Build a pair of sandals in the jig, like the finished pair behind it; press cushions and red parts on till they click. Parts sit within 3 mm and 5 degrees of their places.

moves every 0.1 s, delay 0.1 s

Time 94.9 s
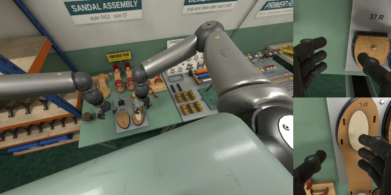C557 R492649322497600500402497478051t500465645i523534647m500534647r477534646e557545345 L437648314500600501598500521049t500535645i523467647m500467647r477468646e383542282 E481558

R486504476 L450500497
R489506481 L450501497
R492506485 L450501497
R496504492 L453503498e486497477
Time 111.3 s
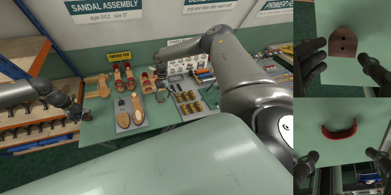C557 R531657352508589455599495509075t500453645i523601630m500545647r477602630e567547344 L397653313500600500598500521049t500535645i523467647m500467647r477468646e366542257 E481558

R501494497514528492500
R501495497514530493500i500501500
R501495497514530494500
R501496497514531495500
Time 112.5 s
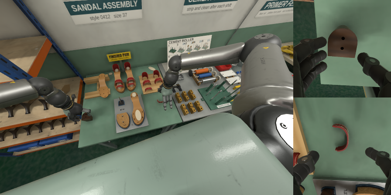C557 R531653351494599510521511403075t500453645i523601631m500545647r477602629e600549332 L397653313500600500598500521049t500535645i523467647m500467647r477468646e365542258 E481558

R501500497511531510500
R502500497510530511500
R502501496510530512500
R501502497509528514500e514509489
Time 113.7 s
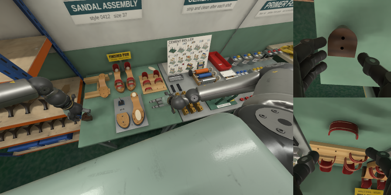C557 R531656349481577560410510458075t500453645i523601631m500545647r477602630e619563314 L397652313500600500598500521049t500535645i523467647m500467647r477468646e365542258 E481558

R501508499504511511500
R500508500504507509500
hold
hold
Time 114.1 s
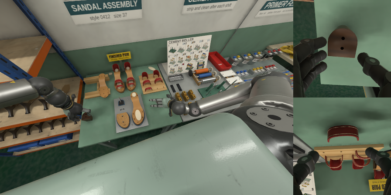C557 R532660349479571567404498472075t500453645i523601631m500545647r477602630e619571311 L397652313500600500598500521049t500535645i523467647m500467647r477468646e365542258 E481558

R499499499
hold
hold
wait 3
R499499498
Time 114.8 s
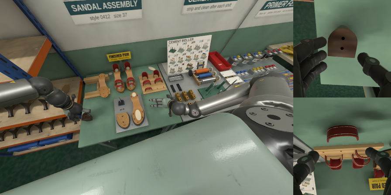C557 R532660349479571568404498472075t500453645i523601631m500545647r477602629e619572311 L397652313500600500598500521049t500535645i523467647m500467647r477468646e365542258 E481558

hold
hold
hold
R498503505500501501500
R496507511501501501500
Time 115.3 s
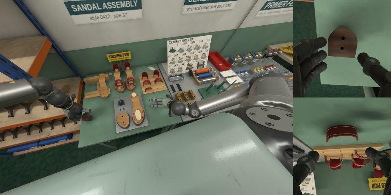C557 R532659349479570568404498472075t500453645i523601631m500545647r477602630e619572312 L397652313500600500598500521049t500535645i523467647m500467647r477468646e365542258 E481558

R496513508
R498517501
R500516498
R501513498
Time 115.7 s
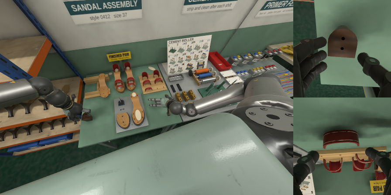C557 R530665353479570568404497473075t500453645i523601631m500545647r477602630e616575313 L397652313500600500598500521049t500535645i523467647m500467647r477468646e365542258 E481558

R501507498
hold
hold
hold
R500500499t500503500m500496500
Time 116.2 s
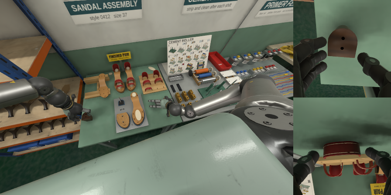C557 R530668352479570568404497473075t500453645i523601631m500545647r477602629e614577314 L397652313500600500598500521049t500535645i523467647m500467647r477468646e365542258 E481558

R500501499t500506500m500493500
Rt500510500m500495500
Rt500505500m500495500
Rt500505500m500495500
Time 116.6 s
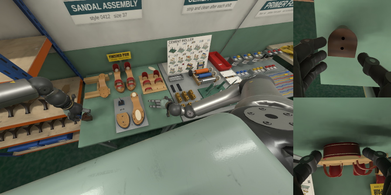C557 R530669352479570568404497473064t500459645i523601631m500540647r477602630e614578314 L397652313500600500598500521049t500535645i523467647m500467647r477468646e365542258 E481558

Rt500501500m500498500
Rt500505499i500500499m500492499r500499501
Rt500509499i500497502m500486498r500496503
Rt500512498i500494505m500483497r500493506
Ri500494505r500493505
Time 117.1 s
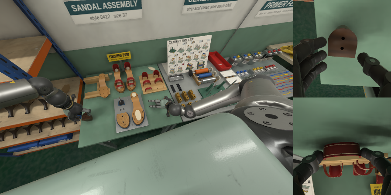C557 R530669352479570568404497473057t500461645i523598633m500536646r477601631e614578314 L397652313500600500598500521049t500535645i523467647m500467647r477468646e365542258 E481558

Rt500513498i500494504m500483497r500494505
Ri500494504m500484497r500494505
R501499500t500511499m500485498r500493504
R501496500t500510499i500493504m500486498r500495504
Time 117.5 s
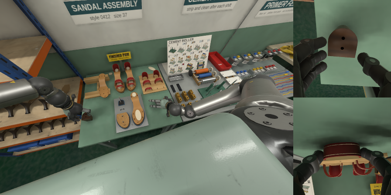C557 R530669352478570568404497473056t500462645i523594636m500536646r477594637e614577314 L397652313500600500598500521049t500535645i523467647m500467647r477468646e365542258 E481558

R500488498499500499500t500509499i500493504m500487498r500495503
R497482497497500499500t500508499i500493504m500488498r500494503
R492484495495500499500i500493504r500496502
R490489492493500499500t500507499i500493504m500489498r500496502e500489505
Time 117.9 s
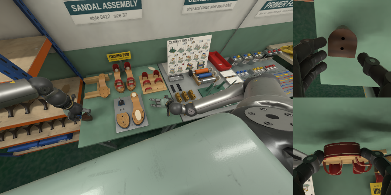C557 R530664352479572567404497473056t500462645i523587640m500536647r477586641e616574313 L397652313500600500598500521049t500535645i523467647m500467647r477468646e365542258 E481558

R489491491491500499500i500493503r500496502
R492491492491500498500
R491491492491500498500
R492492493491500498500t500508499i500499501m500487498r500497501e481499518
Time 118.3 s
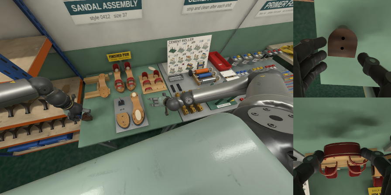C557 R525660349480579558404496473056t500462645i523579644m500536647r477581644e616571315 L397652313500600500598500521049t500535645i523467647m500467647r477468646e365542258 E481558

R490492491489500497500e471497527
R486491488485500496500e462493533
R483490487483500495500e458489534
R482490486482500495500e460486529
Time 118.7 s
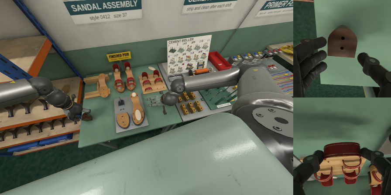C557 R520657345483588544404494473056t500462645i523578645m500536647r477578645e605569325 L397652313500600500598500521049t500535645i523467647m500467647r477468646e365542258 E481558

R476490481476500494500e455483529
R470489476470500493500e448475529
R466488474466500492500e443469527
R465489474466500492500e441470521
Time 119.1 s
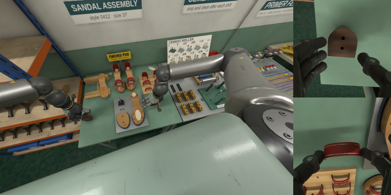C557 R511653336490599512403494475056t500462645i523578645m500536647r477578645e587561337 L397652313500600500598500521049t500535645i523467647m500467647r477468646e365542258 E481558

R465491473467500493500e439476516
R465493474467500493500e438487509
R467497474467500494500e438500504
R469500475469500495500e438508499
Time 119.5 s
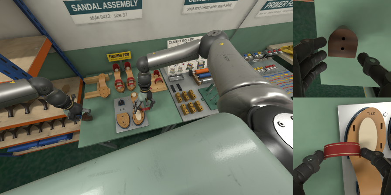C557 R497649324503593463403494478056t500462645i523578645m500536647r477578645e562551344 L397652313500600500598500521049t500535645i523467647m500467647r477468646e366542257 E481558

R475505480476500496500e446514495
R483509486484500497500e457513493
R493507492492500499500
R499502496497500500500
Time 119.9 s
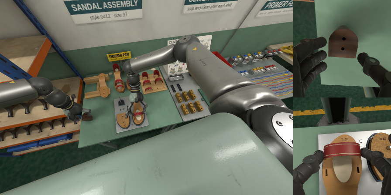C557 R486651316509573432402493480056t500462645i523578645m500536647r477578645e540555343 L397652313500600500598500521049t500535645i523467647m500467647r477468646e366542257 E481558

hold
hold
hold
hold
